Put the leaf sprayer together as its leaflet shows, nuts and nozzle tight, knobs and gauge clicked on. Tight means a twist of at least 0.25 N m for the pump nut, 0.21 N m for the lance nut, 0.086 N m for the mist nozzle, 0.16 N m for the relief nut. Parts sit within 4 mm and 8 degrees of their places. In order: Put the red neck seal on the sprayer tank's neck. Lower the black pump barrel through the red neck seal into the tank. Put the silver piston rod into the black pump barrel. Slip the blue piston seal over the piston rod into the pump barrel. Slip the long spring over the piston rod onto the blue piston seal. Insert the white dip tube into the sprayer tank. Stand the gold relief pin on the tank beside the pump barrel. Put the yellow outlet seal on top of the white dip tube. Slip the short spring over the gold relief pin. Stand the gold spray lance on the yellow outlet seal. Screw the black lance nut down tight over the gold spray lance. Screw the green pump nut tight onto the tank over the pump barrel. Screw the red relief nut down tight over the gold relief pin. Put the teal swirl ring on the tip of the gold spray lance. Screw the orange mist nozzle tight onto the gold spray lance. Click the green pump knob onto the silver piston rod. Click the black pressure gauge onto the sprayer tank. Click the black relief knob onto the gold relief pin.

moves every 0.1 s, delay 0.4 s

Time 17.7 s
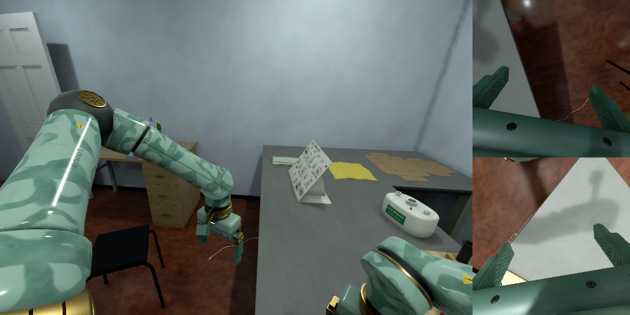C521 R555614298500600500428500569110e595536248 L490614359500600500416500554110e432516337 E544522

B517518567
B516516560
B514513552
B512511543
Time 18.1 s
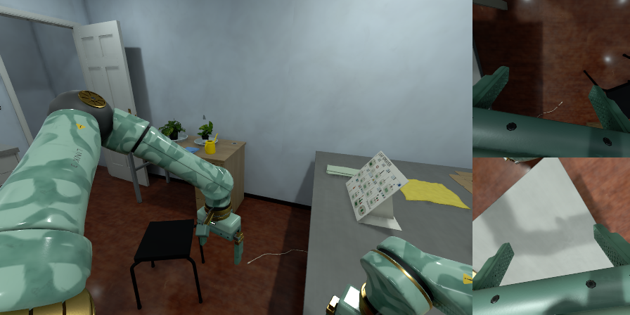C521 R555614298500600499428500569110e595536247 L490614359500600500416500554110e432516337 E544522

B509509532
B506506522
B502502510
B500498502
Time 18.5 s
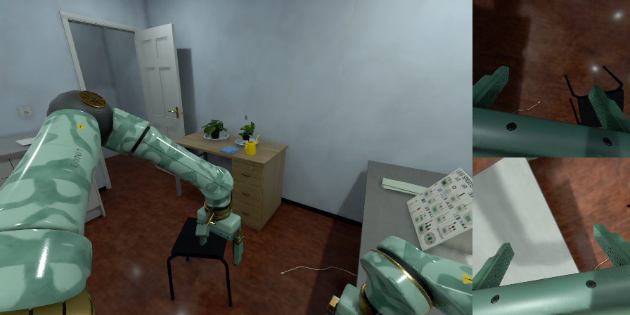C521 R555614298500600499428500569110e596536245 L490614359500600500416500554110e434516337 E544522

B500493500
B501488499
B501482499
B502477499
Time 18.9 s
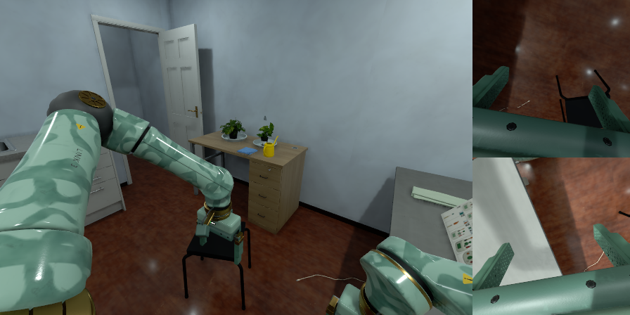C521 R555614298500600499428500569110e597536242 L490614359500600500416500554110e436516337 E544522

B502472498
B502466498
B503461498
B503456498
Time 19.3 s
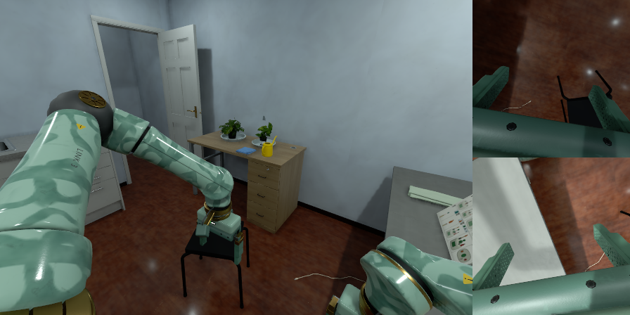C521 R555614298500600499428500569110e598536242 L490614359500600500416500554110e437516336 E544522

B503451498
B504448498
B504444498
B504441498
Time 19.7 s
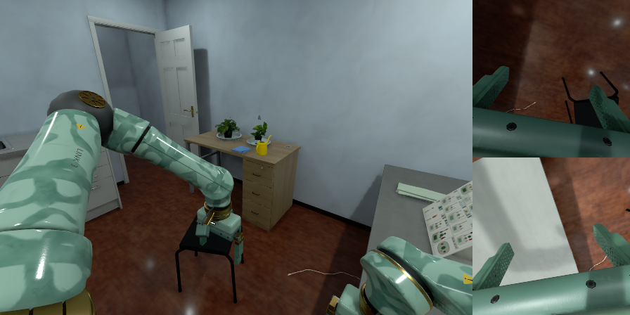C521 R555614298500600500428500569110e598536241 L490614359500600500416500554110e438516335 E544522

B504437497
B504435497
B505433497
B505430497
